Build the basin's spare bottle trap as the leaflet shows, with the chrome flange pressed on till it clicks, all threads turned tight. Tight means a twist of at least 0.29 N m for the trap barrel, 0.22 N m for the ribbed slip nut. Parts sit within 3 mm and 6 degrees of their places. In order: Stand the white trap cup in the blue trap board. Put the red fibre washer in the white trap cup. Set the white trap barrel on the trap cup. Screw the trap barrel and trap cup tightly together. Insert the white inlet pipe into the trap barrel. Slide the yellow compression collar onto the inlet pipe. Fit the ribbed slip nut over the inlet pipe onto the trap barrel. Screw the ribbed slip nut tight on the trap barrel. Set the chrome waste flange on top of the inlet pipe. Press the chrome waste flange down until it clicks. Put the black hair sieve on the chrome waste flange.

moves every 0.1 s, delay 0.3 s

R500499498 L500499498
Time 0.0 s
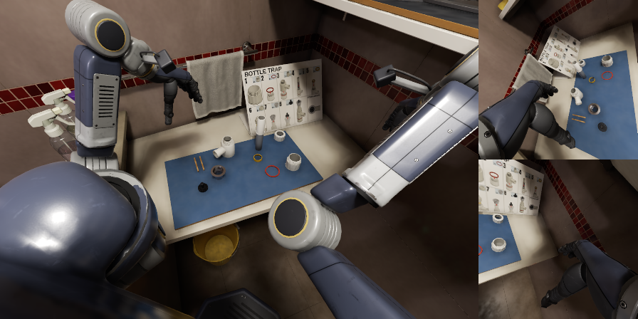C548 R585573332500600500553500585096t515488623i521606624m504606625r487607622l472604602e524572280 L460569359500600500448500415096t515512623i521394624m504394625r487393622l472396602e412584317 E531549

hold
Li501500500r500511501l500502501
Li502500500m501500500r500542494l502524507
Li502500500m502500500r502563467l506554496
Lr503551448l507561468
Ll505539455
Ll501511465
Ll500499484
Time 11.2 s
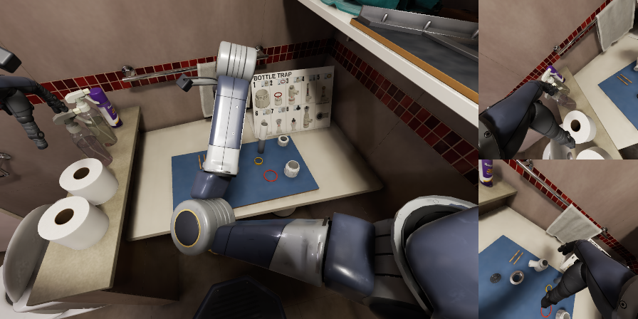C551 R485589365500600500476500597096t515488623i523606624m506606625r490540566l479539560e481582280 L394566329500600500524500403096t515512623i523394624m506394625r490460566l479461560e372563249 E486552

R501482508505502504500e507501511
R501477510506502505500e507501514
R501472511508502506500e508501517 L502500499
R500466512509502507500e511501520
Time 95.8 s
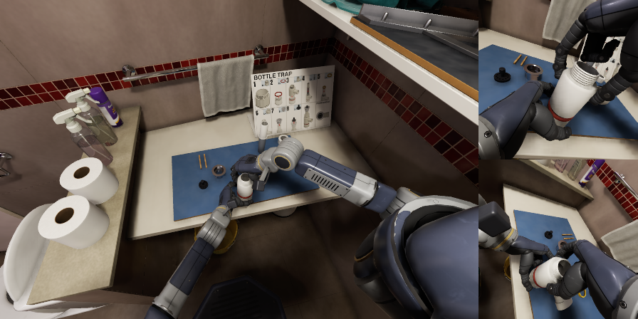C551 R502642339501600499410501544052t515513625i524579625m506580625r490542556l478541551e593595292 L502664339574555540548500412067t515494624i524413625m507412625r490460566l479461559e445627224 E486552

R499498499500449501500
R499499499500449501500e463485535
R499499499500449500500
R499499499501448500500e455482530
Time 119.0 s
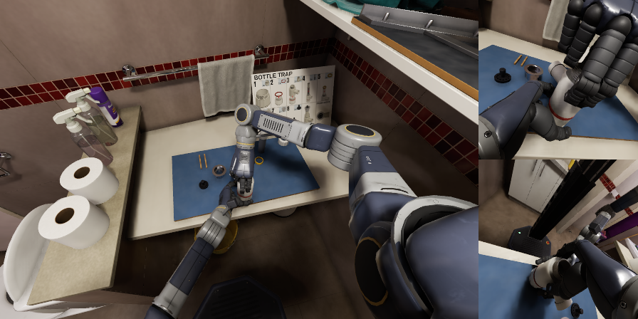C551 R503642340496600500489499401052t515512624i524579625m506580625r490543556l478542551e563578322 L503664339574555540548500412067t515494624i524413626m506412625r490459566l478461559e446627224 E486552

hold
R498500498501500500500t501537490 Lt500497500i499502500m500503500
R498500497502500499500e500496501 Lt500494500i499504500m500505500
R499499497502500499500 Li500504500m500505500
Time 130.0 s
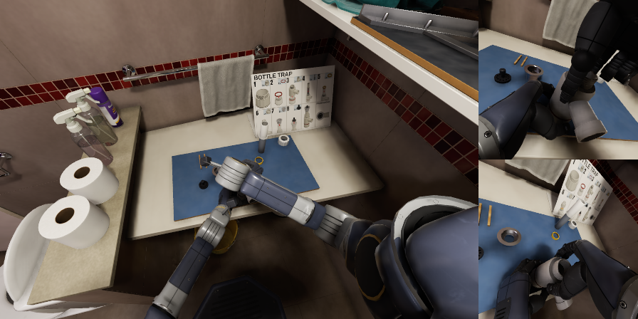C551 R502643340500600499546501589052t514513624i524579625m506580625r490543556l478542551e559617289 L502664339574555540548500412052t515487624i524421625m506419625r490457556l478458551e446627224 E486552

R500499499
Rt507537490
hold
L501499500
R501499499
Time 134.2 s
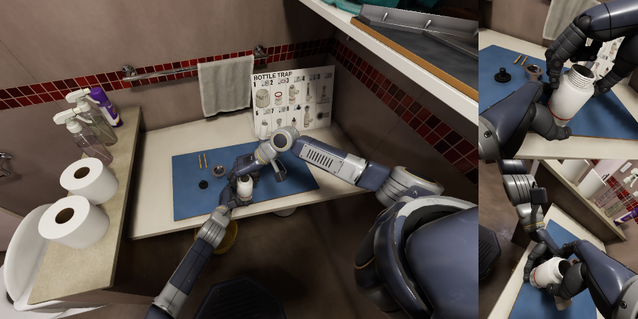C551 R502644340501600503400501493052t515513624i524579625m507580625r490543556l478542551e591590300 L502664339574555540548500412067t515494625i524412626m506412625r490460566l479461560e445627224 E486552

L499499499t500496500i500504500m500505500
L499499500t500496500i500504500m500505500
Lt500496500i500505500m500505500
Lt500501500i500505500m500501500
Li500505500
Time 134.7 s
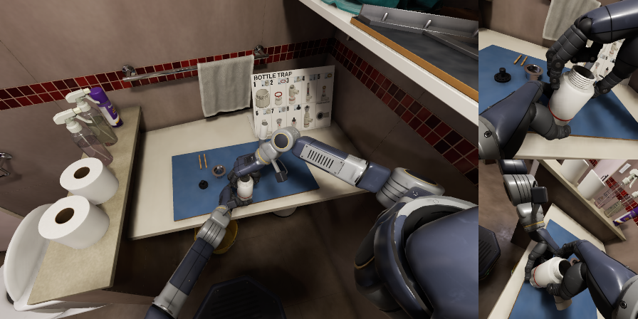C551 R502644340500600503400501493052t515513624i524579625m507580625r490543556l478542551e591590299 L502664339574555540548500412060t515491625i524416626m506417626r490460566l479461560e445627224 E486552

Lt500499500i499501500m500501500
Lt501484499i499506499m500508498r500500499l500500499
R499498499500503501500 Lt502470495i499512498m500514496r500500497l501500497
R500499499500518500500 Lt503462491i499517496m499518495
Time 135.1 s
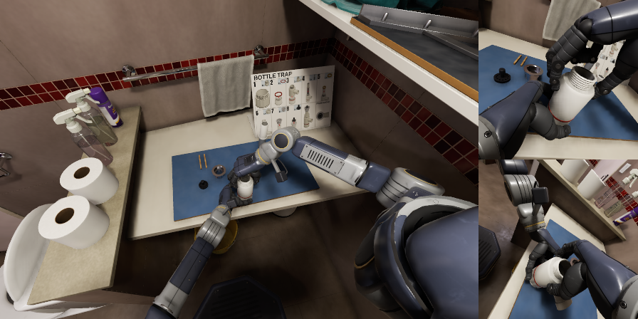C551 R502644340500600503400501493052t515513624i524579625m507580625r490543556l478542551e591590299 L502664339574555540548500412057t515491625i524421626m506419626r490460566l479461560e446627224 E486552

R500499499500534500500t504537490m499482495 Lt503464491r500500497l501499497
R499498499501527500500 Lt503463491i498519496m499520495r500500497l501500497
R499498499501511500500t510536491m498480495 Lt503465491i498520496m500521494r500500497l500500498
Rt513536491 Lt504465491r500500497l500500498
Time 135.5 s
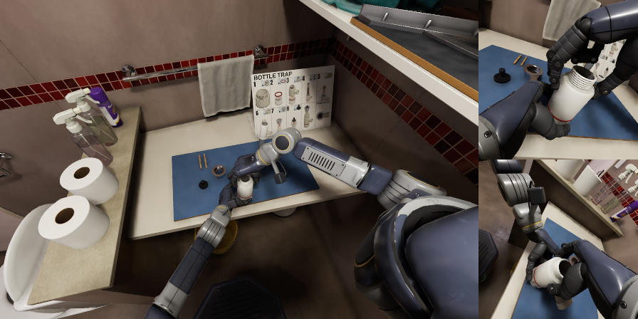C551 R502644339501600502400500505051t512513624i525578625m507580625r490543556l478542551e592591297 L502664339574555540548500412052t514488624i524422625m506420625r490460564l479461557e446627224 E486552

hold
R500499501500502500500t514537491 Li497521496r500499497l500499498
R500499500500507499500
R500498500500513499500e501502497
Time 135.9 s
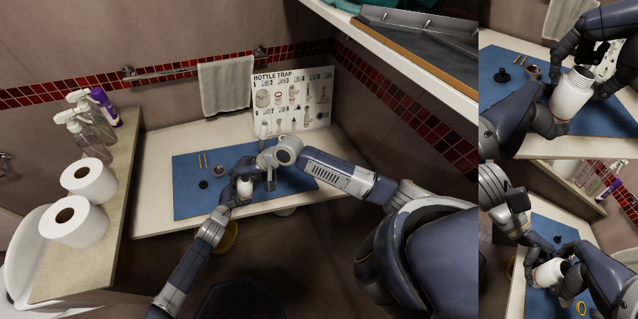C551 R502644339500600503404500528051t509513624i525578625m507581625r490543556l478542551e594593294 L502664339574555539547499412052t514486624i525421626m507419626r490460560l479461554e445627225 E486552

R500498500500512500500t514537491 Lt505466491r499499498l500499498
hold
Rt516538490 Lt507466492m498523493
Lt508466492r500498499l500499500
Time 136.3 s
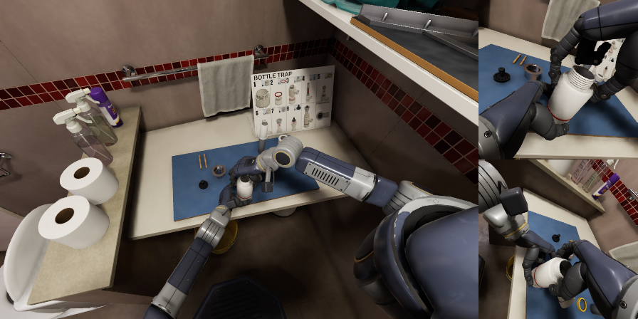C551 R502644339501600502407500536051t510513624i525578625m507581625r490543556l478542551e594594293 L502664339574555539546499411051t513486624i525421626m507418626r491459558l479460553e444627225 E486552

Rt517538490 Lt507471494i498518496m499520494r500499500
Lt503488499i499508499m500508498
Rt518538490i496482497 Lt499500500i500499500m501500500r500501500l500501500
Lt499502500i500496501m500497501
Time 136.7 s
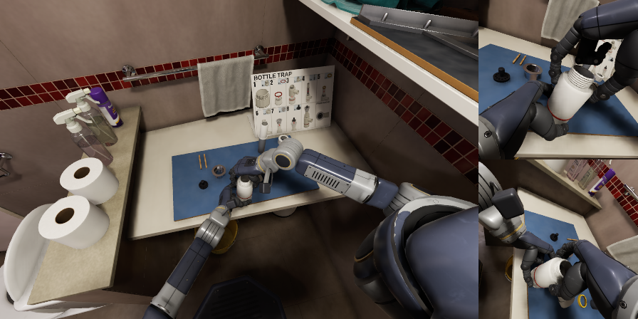C551 R502644339500600502408500539051t510513624i526577625m507580625r490543556l478542551e594594292 L503664338575555538546499411051t513486624i525421626m507418626r490457556l478458551e444627225 E486552

Rt503537490i497480496m499483495 Lt499503499i500493500m500494500
Rt495536491i498479496m500485496 Lt499503500i500494500m500495500
Rt492536491 Lt501509500i500491499m500491499r500500503l500500502
Lt502509501i499493500m499495500r500501504l501501503
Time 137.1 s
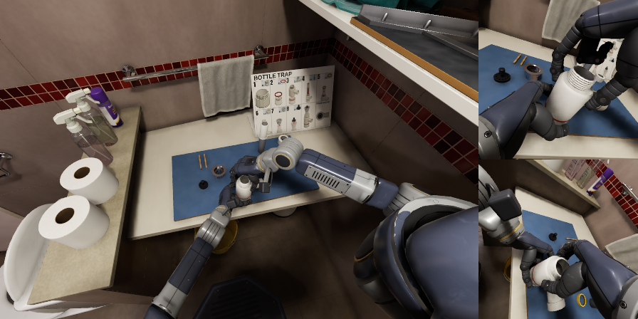C551 R502644340500600502408499540050t529513624i523580625m505577625r490543556l478542551e594595292 L502664339574555539547500412055t513489624i525420626m507417626r490458556l478459551e445627225 E486552

Rt493536491 Lt503506501m499498500r500501507l501502506
Lt502500501m499501500
Rt495536490i500479496m502484495 Lr500500504l500500503
R499499498501500499500 Li500501500r500500502l500500502
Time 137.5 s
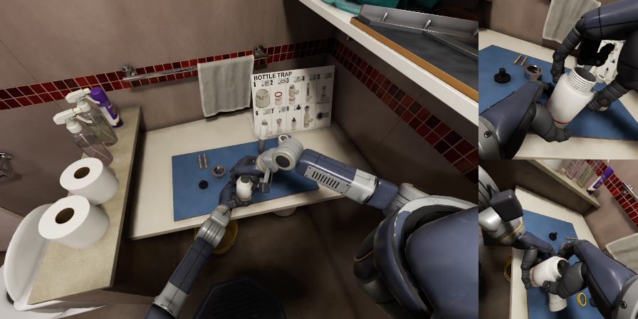C551 R502644339501600502409500541051t523513625i522580625m504578626r490543556l478542551e594595292 L502664339574555540548500412073t514498624i524411626m507409626r490459559l478460553e446627225 E486552

R499500498503500499500 Lt500499500r500500502
R499502498 Lr500500502l501500502
R499504498
hold
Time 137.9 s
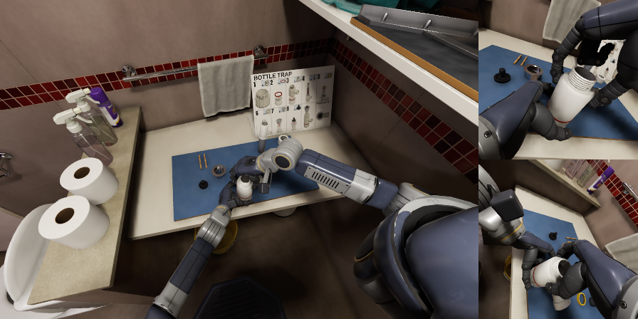C551 R502644339502600503409500541052t517513625i524579625m506580626r490543556l478542551e594595292 L502664339574555540548500412071t515497625i524410626m506410626r490459564l478461558e446627225 E486552

hold
Rt501532493i498484497m500484496 Lt500504500i500496500m500496500
Rt500514499i499493500m500493499 Li500495500m500495500
Rt500499500i500501500m500501500
R500498499t500498500i500502500m500502500
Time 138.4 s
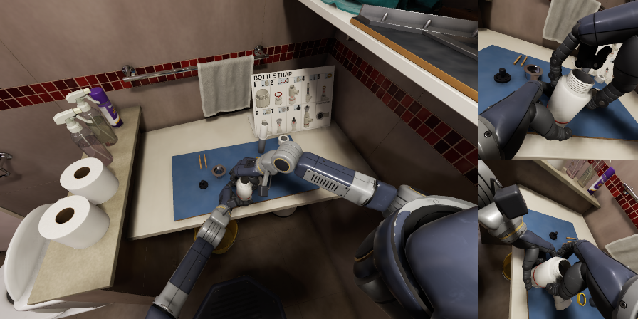C551 R502645339502600504409500541052t516513625i524579625m507580626r490543556l478542551e594595291 L502664340574555540548500412071t515496625i524411626m506410626r490459566l479461560e446627225 E486552

R500494499t500498500i500503500m500503500
R499489499t500497500i500504500m500504500
R499491499t500491499i500509500m500509500r500499504l500500502
Ri500509500r500499503l500499503 Le505500498
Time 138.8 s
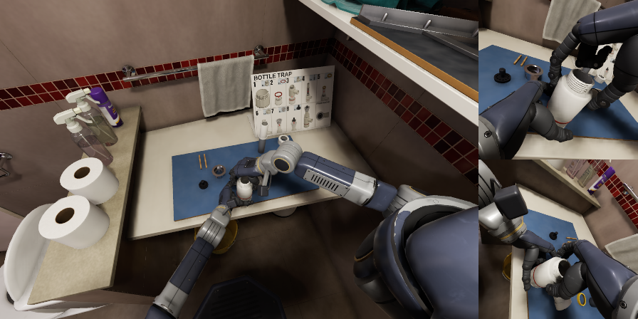C551 R502645339502600504409500541056t516510625i525581626m507581626r490543556l478542551e594595291 L502664340574555540548500412079t515500625i524406626m506406626r490459566l479461560e446627225 E486552

Rt500496500i499505500r500498507l501498506
Rm500501499r500499504l501498505 Le508500497
R500494499l500500503 L499498499501500499500
R500477499r500500502l500500502 L499495498503500496500
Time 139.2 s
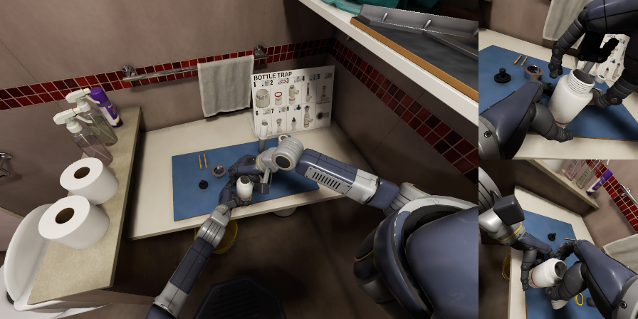C551 R502642339502600504409500541071t516503624i525589626m507589626r490542558l478541553e594594292 L502664340573555540548500412080t515500625i524406626m506406626r490459566l479461560e447627224 E486552

R500465502t500501500r500500502l500500502e503483512 L497491498504500493500
R503469511r500500502e503481514 L498489497505500490500
R506475520r500500502 L498488498506500489500
R508479525499501500500 L499487498506500490500
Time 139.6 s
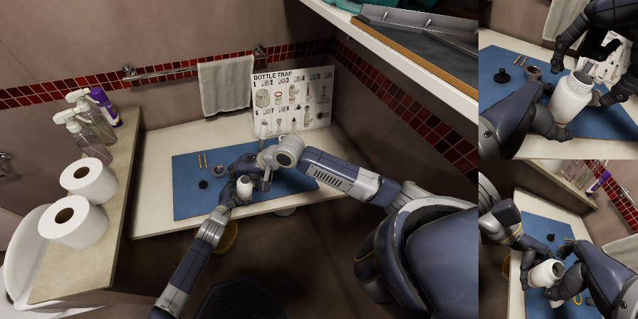C551 R502638339501600505409499541073t515502624i524590626m507590625r490541563l478540558e595593293 L502663340575552541548500412080t515500625i524406626m506406626r490459566l479461560e447627223 E486552

R510485529 L498487499506500490500
R512490532 L498488498506500489500
R512493534499501501500 L497488498505500489500
R514494542e492490514 L498489498505500491500
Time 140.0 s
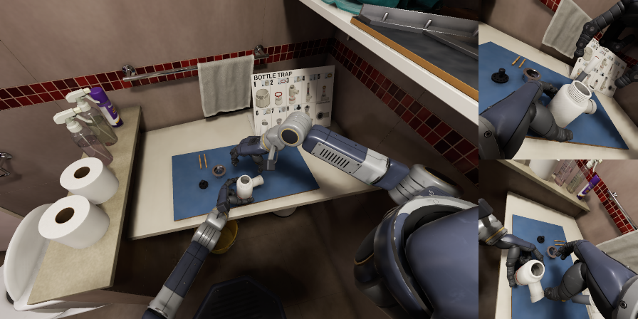C551 R505626348502600504409500541072t516503624i524590626m507590625r490541565l478539559e595585299 L502657339582536545548500412080t515500625i524406626m506406626r490459566l479461560e444627222 E486552

R517493551499501500500r500499501e487487519 L498490498505500492500e497500501
R519492556e482487522 L498494499503500495500
R518493555500501500500e479487523
R518493552500502501500e476487523 L498499499
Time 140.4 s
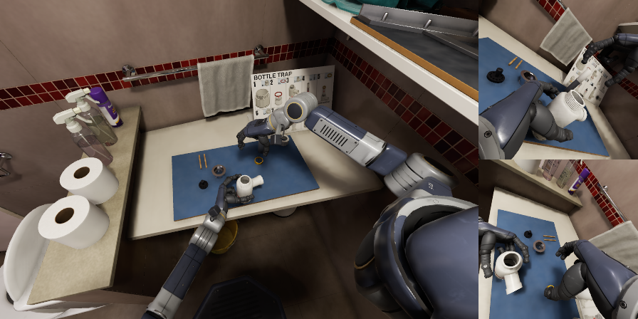C551 R511622364501600502409500542072t516503624i524590626m507590625r490541565l478539559e593581304 L502652339586519547548500412080t515500625i524406626m506406626r490459566l479461560e444627221 E486552

R517493548e473485523
R513495534500501500500
R507498518
R503499507
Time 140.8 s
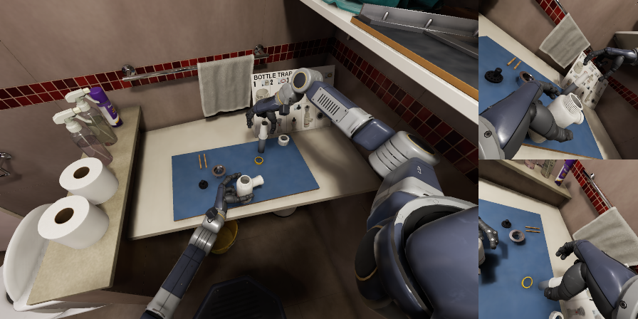C551 R519619389500600500410500544072t516503624i524590626m507590625r490540566l478539559e584575314 L501650339587514547548500412080t515500625i524406626m506406626r490459566l479461560e443627221 E486552

hold
hold
hold
R500507499t499503500i500498500m500497500 L500499499500500499500t500498500i500501500m500503500
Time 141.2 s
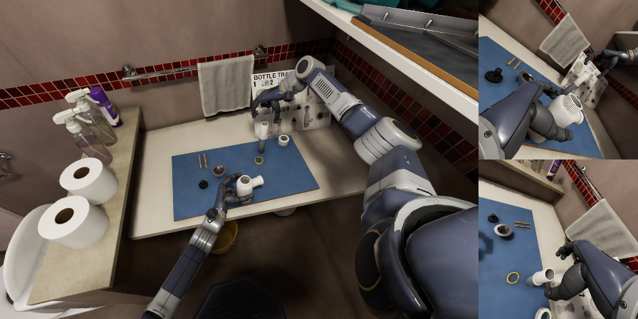C551 R523618399499600500410499544072t516503624i524590626m507590625r490540566l478539559e577572319 L501650339587515547548500412080t515500625i524406626m506406626r490459566l479461560e443627221 E486552

R500515499t499505500i500491500m500495500 Lt500497500i500503500m500504500
R499519498500500499500i500496500m500495500 Lm500504500
R499520498t500504500i500496500m500495500 Lt500497500i500503500m500505500
R499516499t500504500i500497500m500495500 Lt500497500i500503500m500505500
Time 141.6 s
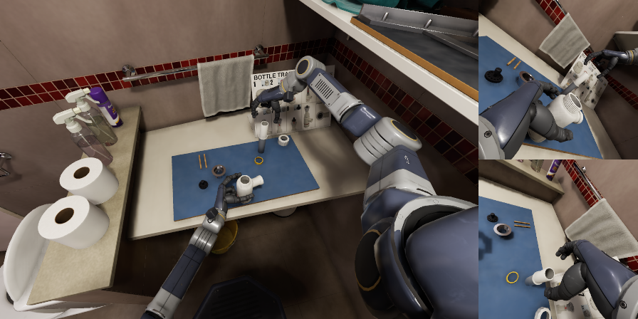C551 R523619400500600500410500544071t515504624i524590626m507590625r490540566l478539559e576572319 L501650339587514547548500412079t515500625i524406626m506406626r490459566l479461560e443627221 E486552

R500510499t500504500 Li500503500m500505500
R500504498t500504500r500500499 Lt500497500i500503500m500505500
Rt501515499i500493499m499493499r500500497l501500498 Lt500497500i500503500m500505500
Rt500504500i500498500m500498500r500500499l501500500 Li500503500m500505500
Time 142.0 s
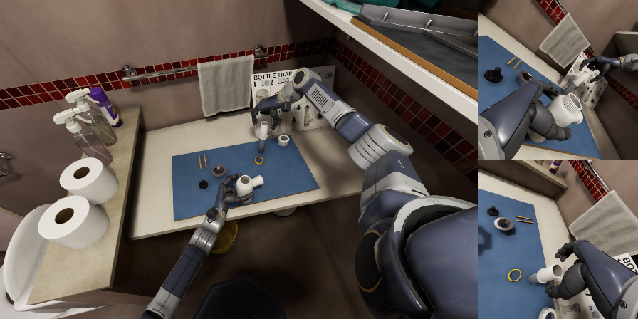C551 R523628399500600500410500544059t515509624i524584626m507583625r490540566l478539559e575576318 L502650339587514547548500412070t515496625i524410626m506412626r490459566l479461560e443627221 E486552

Rt500497500i500501500m500501500r500500501 Lt500497500i500503500m500505500
R499499499 Lt500497500i500504500m500506500
Lt500497500m500506500
Rt500505500i500495500m500495500 Lt500501500i500504500m500500499
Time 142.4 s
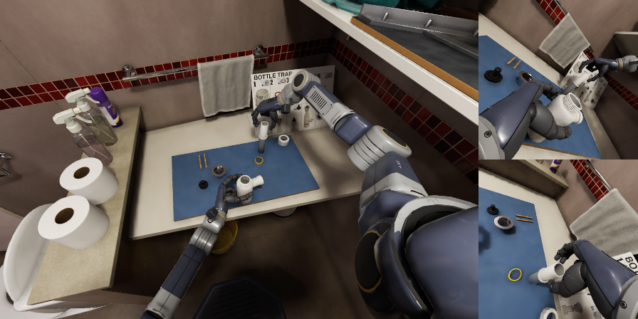C551 R523629399500600500410500544043t515520624i524578625m506578625r490540565l479539558e575577318 L502650339587514547548500412062t515493625i524414626m506418626r490459566l479461560e443627221 E486552

Rt500505500i500495500m500495500 Li500504499
Rt500505500i500495500 Li500504499
Rt500504500i500495500m500496500 Li500505500
Rt500504500i500495500m500496500 Li500505500
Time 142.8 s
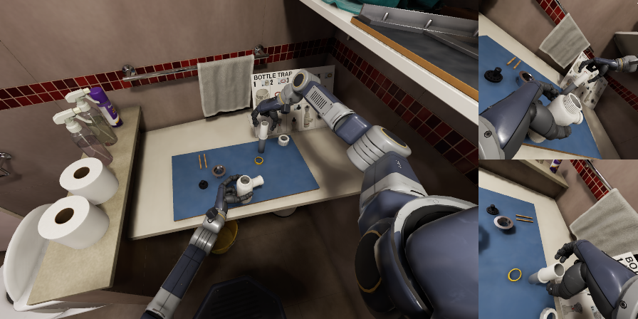C551 R523629399500600500410500544051t515513624i524580626m506580625r490540566l479539559e574577318 L502650339587514547548500412058t515492625i524418626m506421626r490459566l479461560e443627221 E486552

Rt500504500i500495500m500496500 Li500500501
Rt500504500i500495500m500496500 Lt500486499i499505499m500506499r500500499l500500499
Rt500504500i500495500m500496500 Lt501472496i499511498m500512497r500500497l500500497
Rt500504500i500495500m500496500 Lt502463492i499518496m500517495
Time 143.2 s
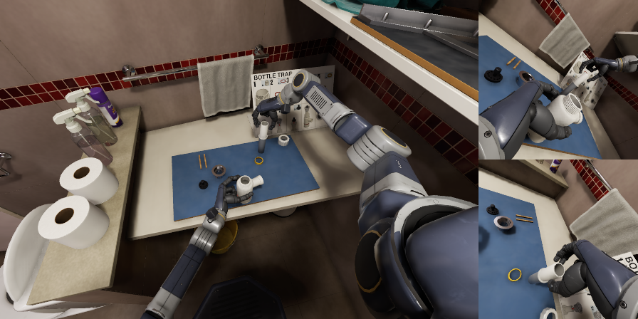C551 R523629399500600500410500544038t515520624i524573626m506573625r490540566l479539559e574577318 L502650339587514547548500412057t515493625i524423625m506421625r490459566l479461560e443627221 E486552

Rt500505500i500494500m500496500 Lt502466493r500500497l501500497
Rt500500499i500499500m500496501 Lt502464492i498521496m499520495r500500497l501499498
Rm500496500 Ll501499498
Rt500503499i500497499m500500499 Lm499519495r500500497l500500498
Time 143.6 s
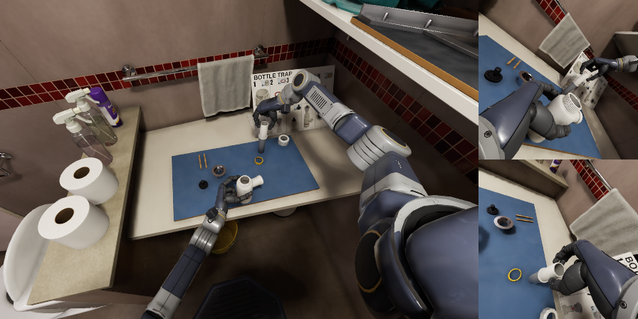C551 R523629399500600500410500544029t515524625i524567626m506569625r490540566l479539559e574577318 L502650339587514547548500412052t515489624i524423625m506422625r490459564l479461557e443627221 E486552

Rt501514498i499492498m500497498r500501499l500500499
Rt502523495i499488497m500493497r500500497l500500497 Lt503463491r500499497l500500498
Rt503528492i498485496m499489496
R499496498m499488496r500500497
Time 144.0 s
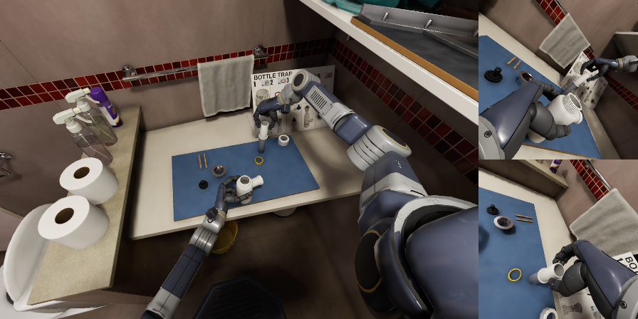C551 R523629399500600500410500544028t515523624i524566626m506565625r490540566l479539559e575577318 L502650339587514547548500412052t515490625i524424626m506423625r490459561l479460555e443627221 E486552

R499490498i497484495r500500497l501501498 Lr499499498l500499498
R499483499r500500497l501501498
R499476499r500500497l500501498
R500475498e504485503
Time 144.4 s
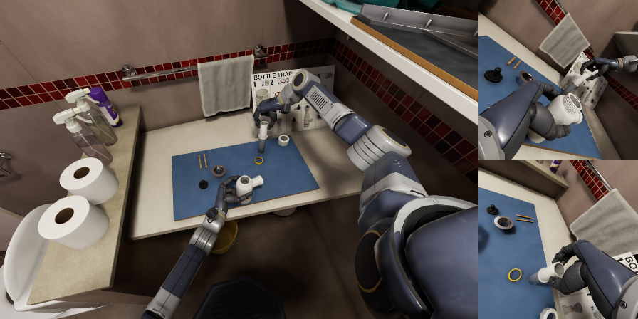C551 R523629399500600500410500544024t515527624i525565626m506565625r490540563l479539556e575577318 L502650339587514547548500412051t515490624i524424626m506423625r490459558l479460553e443627221 E486552

R500480498r500501497l500500498e503488502
R499488499
R499494499l500501498
Rr499501498l500501498
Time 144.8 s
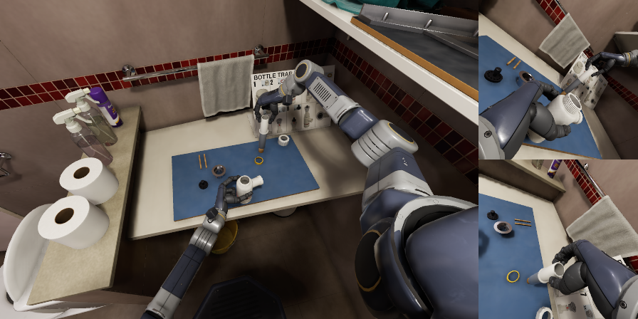C551 R523620399500600500410500544024t515526624i524565626m506565625r490540560l479541554e576573319 L502650339587514547548500412051t515490624i524424626m506423625r490458556l478459551e443627221 E486552

hold
hold
Rr500502499
hold
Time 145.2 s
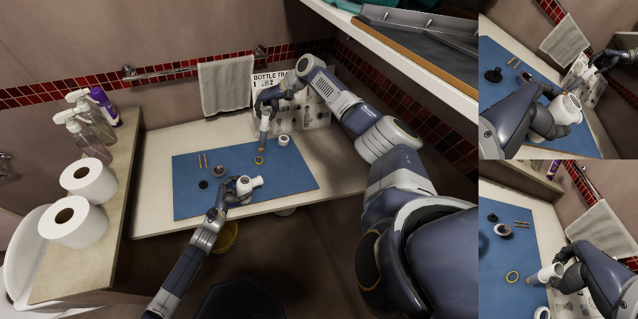C551 R523617399500600500410500544024t515526625i524565626m506565625r490541557l478542551e577571319 L502650339587514547548500412051t515490624i524424626m506423625r490458556l478459551e443627221 E486552

R499499498
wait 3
R499498498e496506500
Re493512499
Re490514500
Re489514500
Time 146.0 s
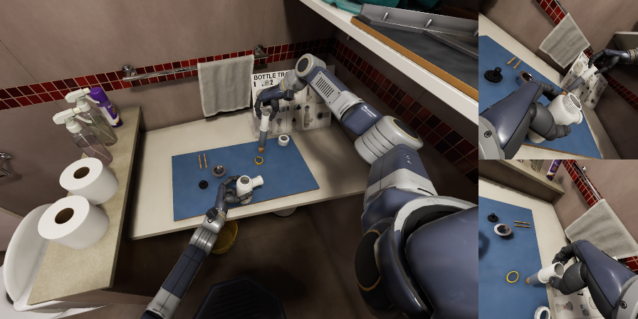C551 R523617399500600500410500544024t515526625i524565626m506565625r490543556l478542551e577571319 L502650339587514547548500412051t515490624i524424626m506423625r490458556l478459551e443627221 E486552

Re489513500
hold
hold
hold
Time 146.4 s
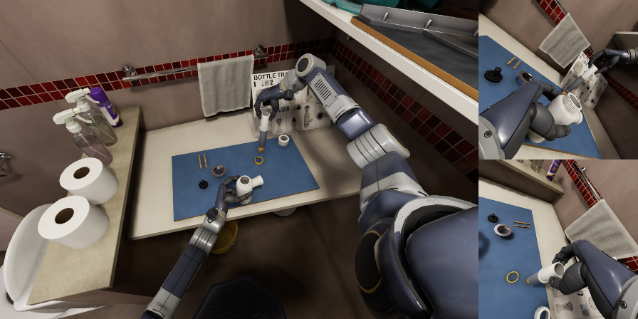C551 R523617399500600500410500544024t515526625i524565626m506565625r490543556l478542551e574577319 L502650339587514547548500412051t515490624i524424626m506423625r490458556l478459551e443627221 E486552

R497495494
R493490487500500499500
R487481475499500498500
R481472464498500497500
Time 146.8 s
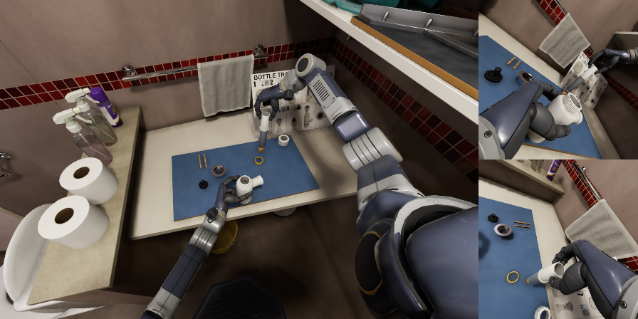C551 R523617399500600500410500544024t515526625i524565626m506565625r490543556l478542551e572579319 L502650339587514547548500412051t515490624i524424626m506423625r490458556l478459551e443627221 E486552

R477470457498501496500
R476472453497501495500
R475475452497500495500
R474477452497500495500
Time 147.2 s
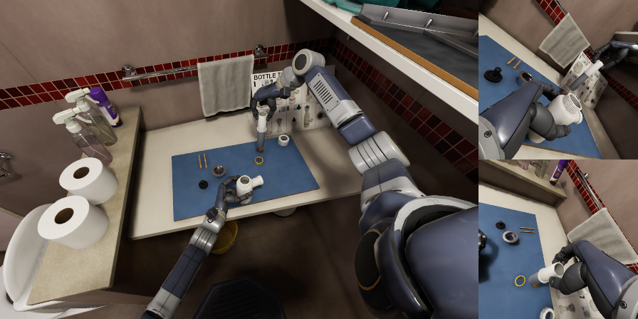C551 R518609389503600499410503544024t515526625i524565626m506565625r490543556l478542551e576580316 L502650339587514547548500412051t515490624i524424626m506423625r490458556l478459551e443627221 E486552

R473481450496500495500
R473486449496500495500
R474490451497500496500
R477494456498500497500e491495506
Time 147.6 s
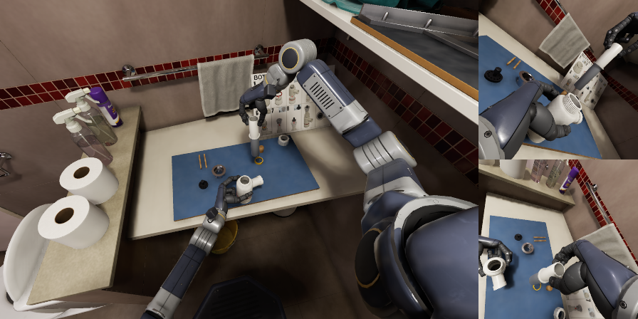C551 R507598369510599495411511545024t515526625i524565626m506565625r490543556l478542551e578579316 L502650339587514547548500412051t515490624i524424626m506423625r490458556l478459551e443627221 E486552

R484497469498500498500
R491498482
R496499492
hold
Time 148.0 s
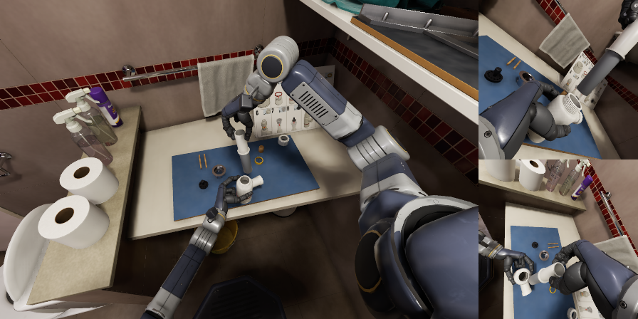C551 R496594347517598491412519545024t515526625i524565626m506565625r490543556l478542551e574577319 L502650339587514547548500412051t515490624i524424626m506423625r490458556l478459551e443627221 E486552

hold
hold
Rt502526491i497483494m500490496
R501502499
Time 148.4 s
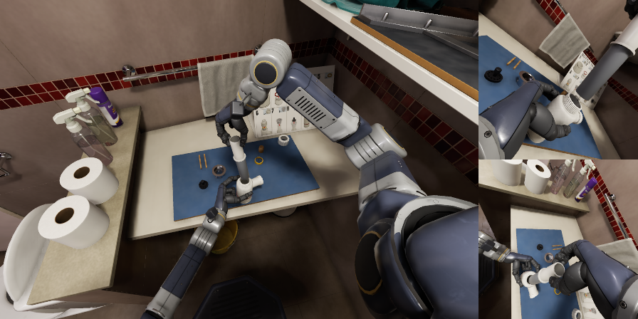C551 R494593343517598490413520545024t515526625i524565626m506565625r490543556l478542551e573577319 L502650339587514547548500412051t515490624i524424626m506423625r490458556l478459551e443627221 E486552

R503507499499499500500
R503510499498499501500
R501509499
R499506499
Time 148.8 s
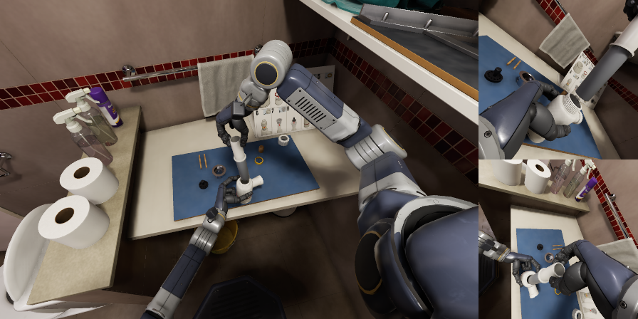C551 R495594343517598490413520544024t514526624i524565626m506565625r490543556l478542551e573577319 L502650339587514547548500412051t515490624i524424626m506423625r490458556l478459551e443627221 E486552

R497502499
R496500500
R496499501
R502499498502500502500
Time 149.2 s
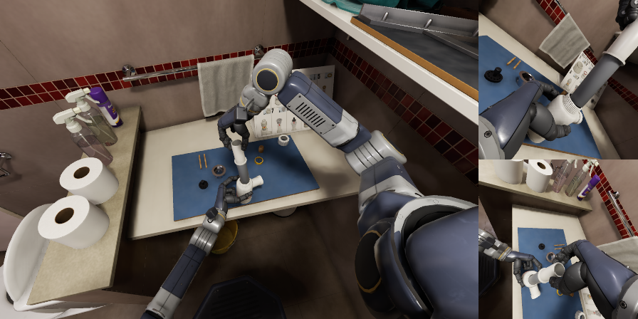C551 R495598343516598488412520543024t514526624i524565626m506565625r490543556l478542551e574580317 L502650339587514547548500412051t515490624i524424626m506423625r490458556l478459551e443627221 E486552

R511500493504500507500
R518500489505500511500
R521500488506500513500
R516501491505501510500
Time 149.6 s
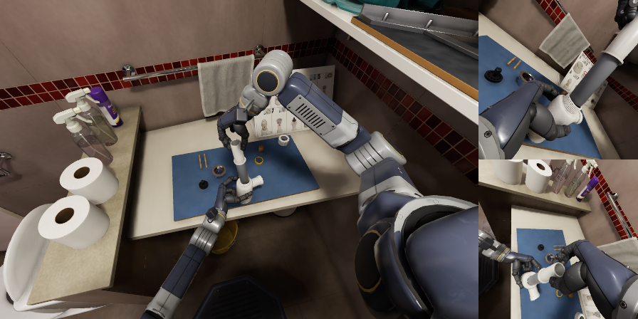C551 R495598343514599490412517544024t514526624i524565626m506565625r490543556l478542551e574581317 L502650339587514547548500412051t515490624i524424626m506423625r490458556l478459551e443627221 E486552

R507503495
R500504498
hold
hold
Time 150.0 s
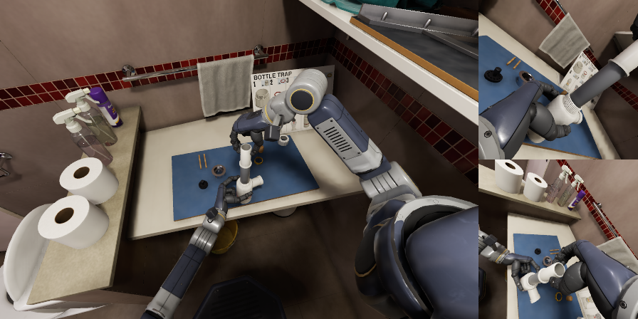C551 R502599340498600498411499545024t514526624i524565626m506565625r490543556l478542551e583592305 L501650339587514547548500412051t515490624i524424626m506423625r490458556l478459551e442627222 E486552

hold
hold
hold
R500505499
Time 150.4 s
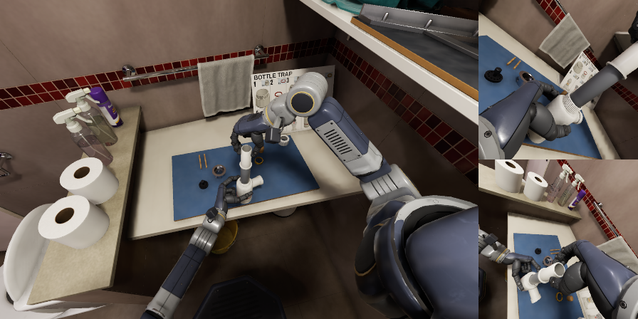C551 R502600340498600498411500545024t514526624i524565626m506565625r490543556l478542551e584593304 L502650339587514547548500412051t516490624i523424626m506423625r490458556l478459551e443627221 E486552

R499512498e502506493
R499517498e502509490
R500520499e501512488
R500522499e500513488
